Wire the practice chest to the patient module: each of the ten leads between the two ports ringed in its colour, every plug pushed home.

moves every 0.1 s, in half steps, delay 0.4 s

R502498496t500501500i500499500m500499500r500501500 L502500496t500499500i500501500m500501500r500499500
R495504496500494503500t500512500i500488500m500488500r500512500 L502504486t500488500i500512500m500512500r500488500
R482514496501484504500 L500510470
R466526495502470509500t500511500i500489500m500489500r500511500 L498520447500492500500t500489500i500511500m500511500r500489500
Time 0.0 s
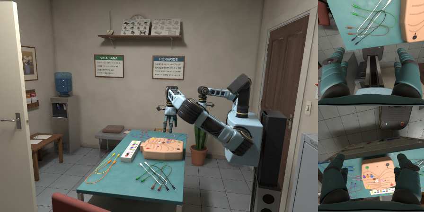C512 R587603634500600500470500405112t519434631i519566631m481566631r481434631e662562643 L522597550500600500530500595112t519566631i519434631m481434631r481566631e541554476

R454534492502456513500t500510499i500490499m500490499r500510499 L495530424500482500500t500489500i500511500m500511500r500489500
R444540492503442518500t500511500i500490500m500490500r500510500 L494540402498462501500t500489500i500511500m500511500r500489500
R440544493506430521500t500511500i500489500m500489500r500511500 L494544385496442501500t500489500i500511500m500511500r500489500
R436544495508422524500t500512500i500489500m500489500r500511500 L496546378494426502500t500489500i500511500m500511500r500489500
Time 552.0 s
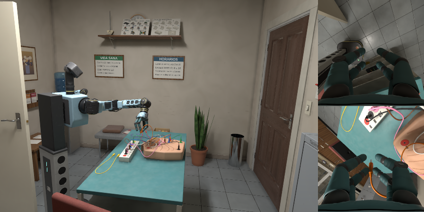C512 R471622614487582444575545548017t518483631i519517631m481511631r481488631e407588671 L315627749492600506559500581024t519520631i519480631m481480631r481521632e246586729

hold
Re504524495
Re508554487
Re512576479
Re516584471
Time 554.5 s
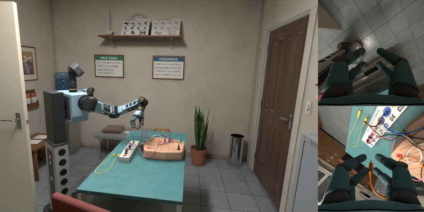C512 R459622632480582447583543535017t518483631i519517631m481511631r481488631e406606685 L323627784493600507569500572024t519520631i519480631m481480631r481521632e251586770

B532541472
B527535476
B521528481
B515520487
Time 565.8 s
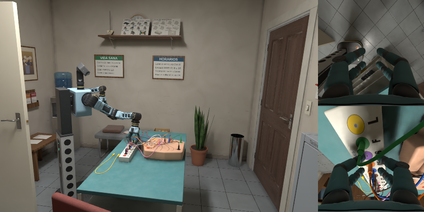C512 R451663654490596474594501467022t518481631i519519631m481524631r481476632e398618716 L340627829494600508581500559024t519520631i519480631m481480631r481521632e268586832

R480412560542462533500i500510503e543390521
R471442579545462534500e524384529
R467470587542466529500e504398532
R471484582537472523500e495416526
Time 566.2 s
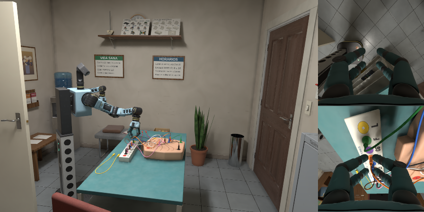C512 R452650658487597478595506471007t518487629i519510628m481513628r481488628e402612718 L340627829494600508581500559024t519520631i519480631m481480631r481521632e268586832

R475492566528478514500e490428523
R481496549520486510500e491448514
R489498528511492504500e493464510
Re498484504 Le503500500
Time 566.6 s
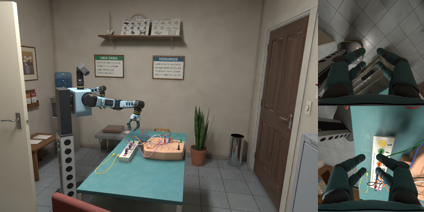C512 R448637670472596498596528497023t518480631i519519631m481519631r481481631e407593722 L340627829494600508581500559024t519520631i519480631m481480631r481521632e268586832

hold
R499498498501500502500
hold
hold
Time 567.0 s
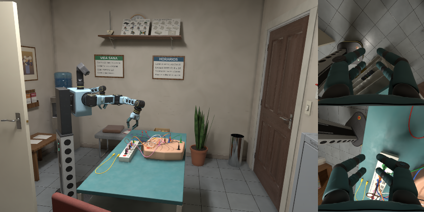C512 R444636680465593507593534510023t518480631i519519631m481519631r481480631e405583725 L340626829494600508581500559024t519520631i519480631m481480631r481521632e268586832

hold
B504504495
B513510485
B522518473
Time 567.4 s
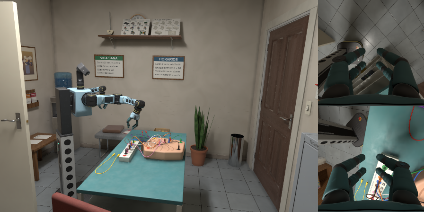C512 R444636681464593508593535512023t518480631i519519631m481519631r481480631e405582725 L340627829494600508581500559024t519520631i519480631m481480631r481521632e268586832

B531524463
B539530455
B545534448
B549537442
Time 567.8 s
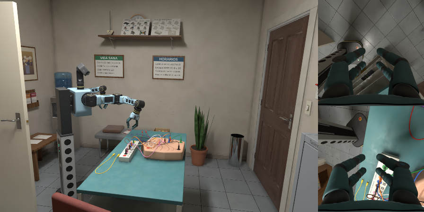C512 R443636680465593510593535510023t518480631i519519631m481519631r481480631e406582726 L342626830495599509582499557024t519520631i519480631m481480631r481521632e271586835

B552539438
B554540437
B553540438
B551538441
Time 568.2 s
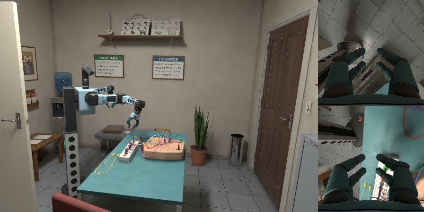C512 R445636684466593514594535498023t518480631i519519631m481519631r481480631e413582733 L364627845496600509589500546024t519520631i519480631m481480631r481521632e293586859

B547535445
B541531451
B534527459
B526521469
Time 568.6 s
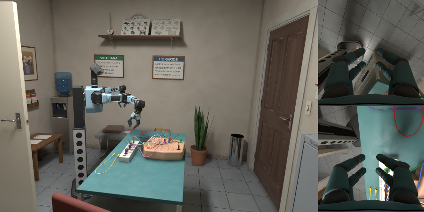C512 R447636687469593520592535481023t518480631i519519631m481519631r481480631e425582741 L397627860497600509596500529024t519520631i519480631m481480631r481521632e330586886

B517514480
B508506491
hold
hold
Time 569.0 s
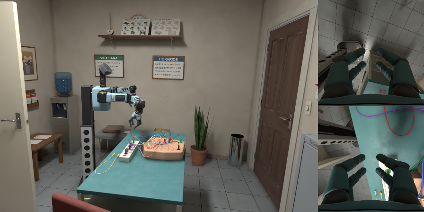C512 R449636688472593524588535468023t518480631i519519631m481519631r481480631e435582745 L423627867498600510599500516024t519520631i519480631m481480631r481521632e363586903

hold
hold
hold
hold
